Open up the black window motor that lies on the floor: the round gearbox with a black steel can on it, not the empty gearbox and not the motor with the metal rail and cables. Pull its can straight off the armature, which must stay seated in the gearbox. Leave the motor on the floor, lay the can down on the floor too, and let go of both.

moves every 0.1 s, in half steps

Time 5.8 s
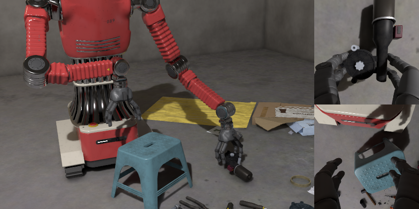C519 R461647632501600500591499541117t518433647i518566647m482566647r482434647e386583601 L583714662508599489416500446087t519554647i518451647m482450646r482549646e526610712

R522482510499462498500t500509500i500490500m500490500r500510500 L492418498496554500500e516484569
R524480509499458498500t500507500i500490500m500490500r500510500 L489416497496560500500e524478567
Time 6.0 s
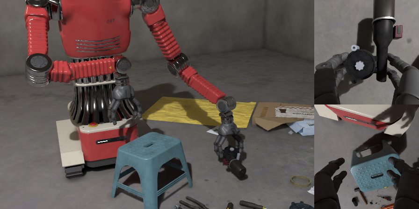C519 R464645634501600500583499556101t518441647i518559647m482559647r482441647e388581600 L582704662504599487405500468087t519554647i518451647m482450646r482549646e527609719

R527480510499454498500t500505500i500489500m500489500r500511500 L490416499496562500500e530474561
R526482508499456498500t500505500i500489500m500489500r500511500 L490418499494560501500e533470555
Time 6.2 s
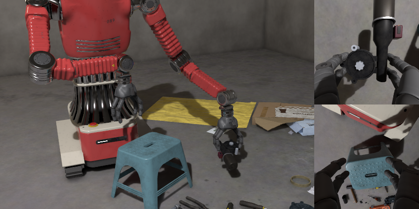C519 R467643634502600500573499569091t518444647i518552647m482552647r482448647e392578599 L581697662501599486401500489087t519554647i518451647m482450646r482549646e530606725

R527480510499456498500t500506500i500496500m500496500r500504500 L489416497494560501500
R525480511499456498500t500507500i500496500m500496500r500504500 L488414495495562503500
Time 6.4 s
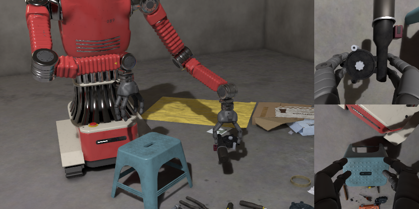C519 R469642635502600500564499577085t518447647i518548647m482548647r482452647e395576598 L580691661499599485400500505087t519554647i518451647m482450646r482549646e533603731

R525480511499454498500t500502500i500493500m500493500r500507500 L484416496495562503500
R526482508501456497500t500519499i500465494m500465494r500535494 L479420496495560503500
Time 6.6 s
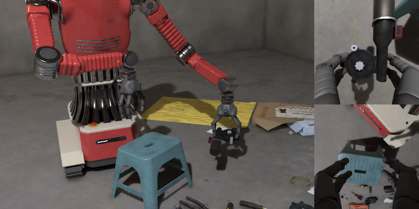C519 R472640636503600500547499588076t518451647i518543647m482543647r482457647e398574598 L577681661494599486405499533087t519554647i518451647m482450646r482549646e538599734

R527480510501456497500t500499500i500500499m500500499r500500499 L471422494495560503500
R527482510499456498500t500499499 L468426493495560503500
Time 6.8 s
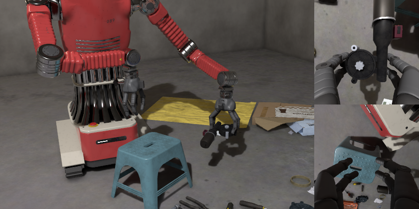C519 R475638637504600501533498594062t518456647i518534646m482534646r482466646e401572597 L574673660491599487415499552087t519554647i518451647m482450646r482549646e541595737

R528482512498456497500t500503499i500509501m500509501r500492501 L460430491495560503500
R527482510498456497500t500505499i500502500m500502500r500498500 L453432490495562503500
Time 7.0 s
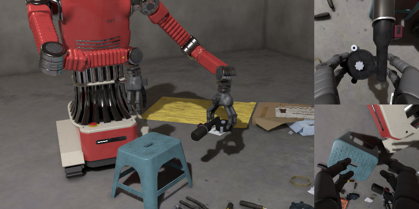C519 R478637638505600501517498598067t518458646i518541646m482541646r482459646e404570597 L570667659488599488428500570087t519554647i518451647m482450646r482549646e545591740

R525482511499456498500t500499500i500503500m500503500r500497500 L446438490496562505500
R527482510499456498500t500495500i500506500m500506500r500494500 L440444488498556504500
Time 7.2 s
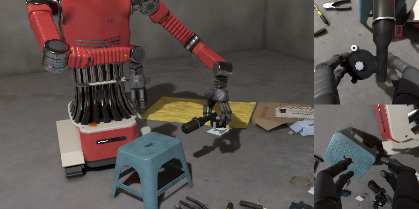C519 R480636639505600501505499600067t518458646i518541646m482541646r482459646e407567597 L566662658486598490441500581087t519554647i518451647m482450646r482549646e548587741

R527482510499456498500 L422448485498536504500
R527482510499456498500 L405450483498516504500
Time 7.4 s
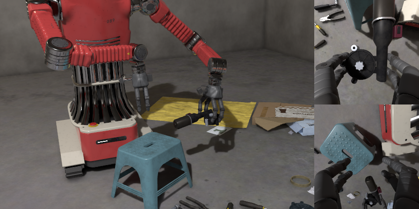C519 R484634640505600502485499599075t518455646i518546646m482546646r482455646e410565598 L555656656484598492455500589088t519554647i518451647m482450646r482549646e550586741

R524484509499458498500e526476501 L394458480
R523488508501464497500e523480501 L394466480
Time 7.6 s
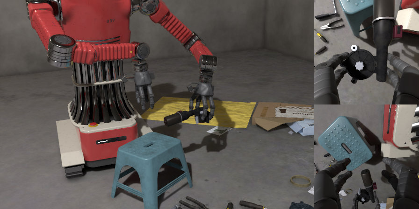C519 R486633641506600502471499596075t518455646i518546646m482546646r482454646e413563598 L545653654484598491456501590087t519554647i518451647m482450646r482549646e548587741

R520490507501468497500 L401472480
R518492508499472498500 L415476484
